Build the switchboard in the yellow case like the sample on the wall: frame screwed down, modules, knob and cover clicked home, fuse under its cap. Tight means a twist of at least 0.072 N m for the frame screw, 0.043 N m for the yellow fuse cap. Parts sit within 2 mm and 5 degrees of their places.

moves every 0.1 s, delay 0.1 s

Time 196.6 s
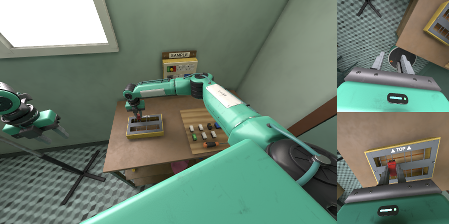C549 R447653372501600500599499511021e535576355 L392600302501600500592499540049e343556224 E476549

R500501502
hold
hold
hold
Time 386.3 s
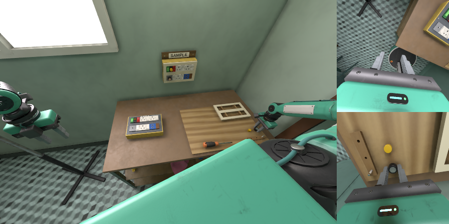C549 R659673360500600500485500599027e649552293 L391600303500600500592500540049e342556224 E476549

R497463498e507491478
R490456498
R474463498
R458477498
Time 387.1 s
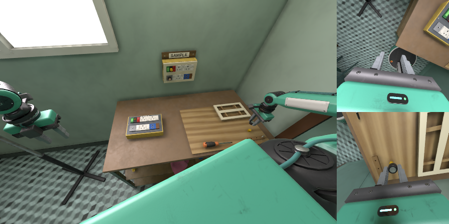C549 R636652359501600500486500599027e651546283 L391600303500600500592500540049e342556224 E476549

R446499497
R445499498
R445499498
R446499498500501500500
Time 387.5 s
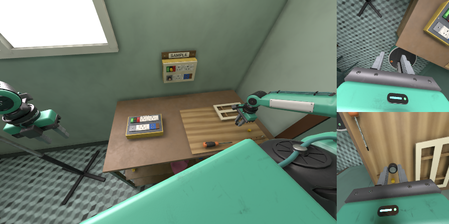C549 R612653359500600500486500599027e650549289 L391600303500600500592500540049e342556225 E476549

R447499497
R446498497
R446499498
R446499499
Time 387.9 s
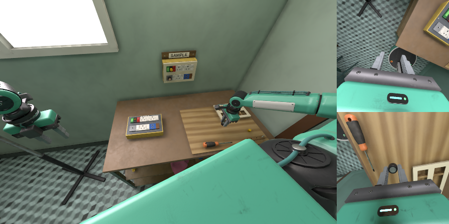C549 R588652358500600500487500599027e646555299 L391600303500600500592500540049e342556224 E476549

R445499498
R446499497e478519535
R446499497e475517536
R446498498e470518537
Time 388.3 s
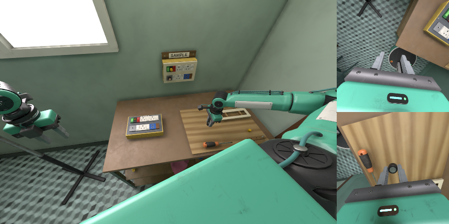C549 R561652357500600500487500599027e636565317 L391600303500600500592500540049e342556224 E476549

R446499498e468519536
R446499498e465518535
R446499497
R446499498
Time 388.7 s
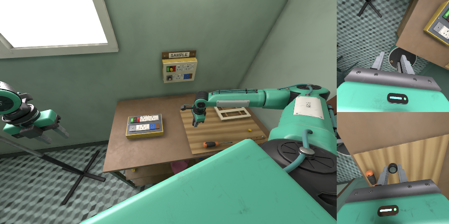C549 R540653357500600500487500599027e625571329 L391600303500600500592500540049e342556224 E476549

R446499498
R447499498
R447499498
R447499497e450511523
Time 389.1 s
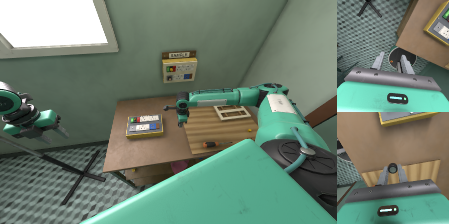C549 R513653356500600500487501599027e600581344 L391600303500600500592500540049e342556224 E476549

R446499497e449509520
R447498498501501501500e448509516
R447499498
R447499498
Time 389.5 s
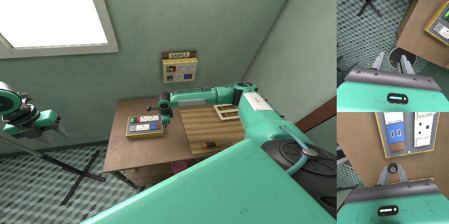C549 R489653355500600500487500599027e578585352 L391600302500600500592500540049e342556224 E476549

R446499498500500500500
R447499498
R447499498
R448499498e447500499
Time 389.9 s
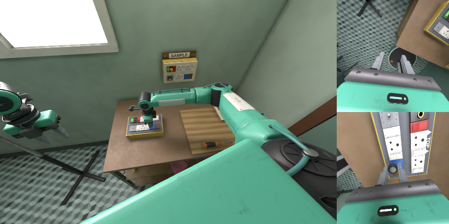C549 R465653355501600499487501599027e554588354 L392600302500600500592500540049e343556224 E476549

R450499498
R454501498
R467505498
R481508499
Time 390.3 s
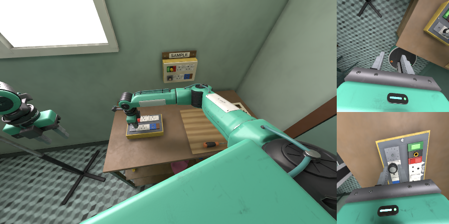C549 R443654354501600500487500599027e534588351 L392600302500600500592500540049e343556224 E476549

R493505500
hold
hold
hold
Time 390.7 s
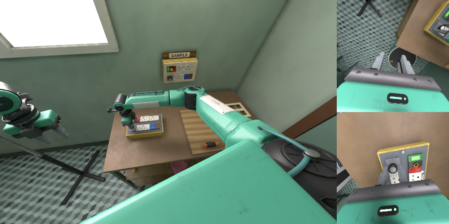C549 R439656354500600500487500599027e532589350 L392600302500600500592500540049e343556224 E476549

hold
hold
R502500499
R503500500
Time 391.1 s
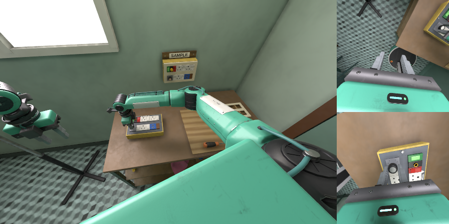C549 R439656354500600500487500599027e532589350 L392600302500600500592500540049e343556224 E476549

R503499500
hold
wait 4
R501503500500501500500
R501507501
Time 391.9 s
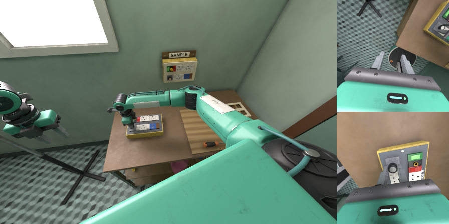C549 R440656354500600500488500599027e532589350 L392600302500600500592500540049e343556224 E476549

R501509500
R501508500
R501508499
R501508499
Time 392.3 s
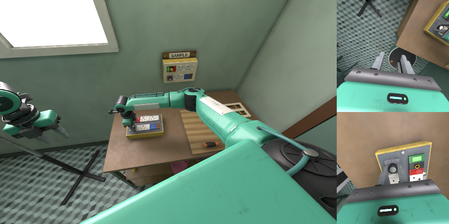C549 R440660354500600500488500599027e532591349 L392600302500600500592500540049e343556224 E476549

R501510499
R501512499
R501512500
hold
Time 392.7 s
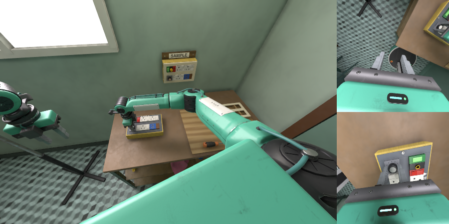C549 R439660355500600500488500599027e531592350 L391600303500600500592500540049e342556225 E476549

hold
hold
R502506500
R502502500500500500511
R501501499
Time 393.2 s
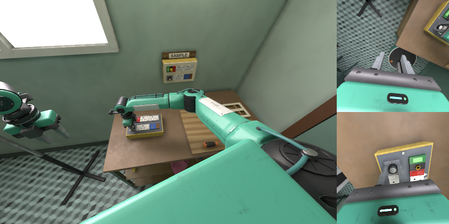C549 R439661355500600500488500599028e531592350 L391600303500600500592500540049e342556225 E476549

R501500499
hold
R503496499
R505489500
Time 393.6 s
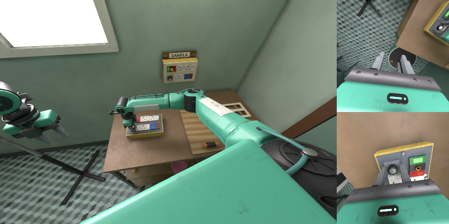C549 R440661354501600500488500599038e532592349 L392600302500600500592500540049e343556224 E476549

R509483502500500500508e508489506
R524482506
R539485509
R548492511
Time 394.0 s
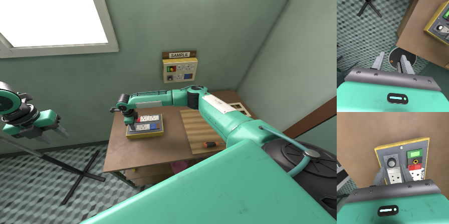C549 R445655356501600500488500599046e538588352 L392600302500600500592500540049e343556224 E476549

R551498512
R551500512500499500500
R550500512e546493500
R551499513
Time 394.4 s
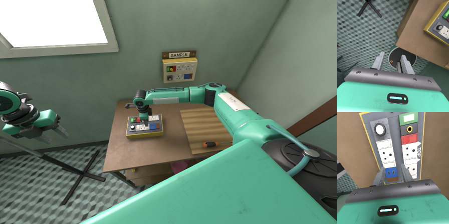C549 R466653361500600500488500599046e558587354 L392600302500600500592500540049e342556224 E476549

R552499513
R551500512
R551500512
R551500512
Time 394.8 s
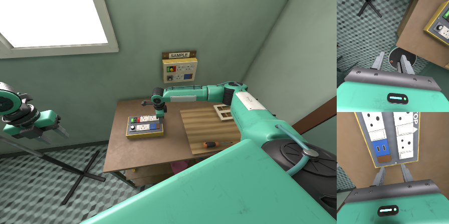C549 R489654367500600500487500599046e579584352 L391600302500600500592500540049e342556224 E476549

R551499512e540489488
R550499512e538488487
R551499512e536490485
R551500511e535491483
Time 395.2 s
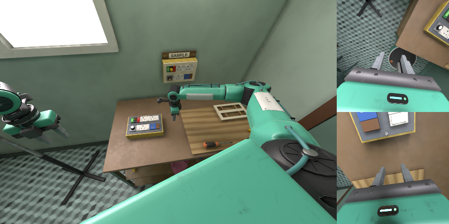C549 R514653374500600500487500599046e603578344 L391600302500600500592500540049e342556224 E476549

R550499512499499500500e531490483
R550499512
R550499512
R551500512
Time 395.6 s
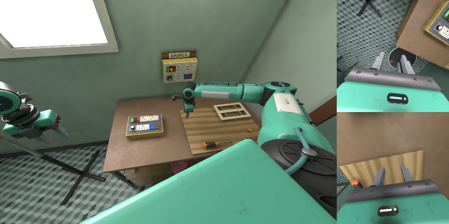C549 R533654379500600499486501599046e614575338 L391600303500600500592500540049e342556224 E476549

R550499512
R551499512
R550499512
R550499512
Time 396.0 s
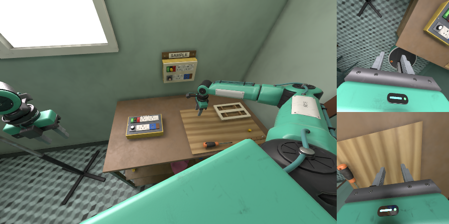C549 R559654385500600499486501599046e627570326 L391600303500600500592500540049e342556224 E476549

R550499512
R550499512
R550499512
R550499511
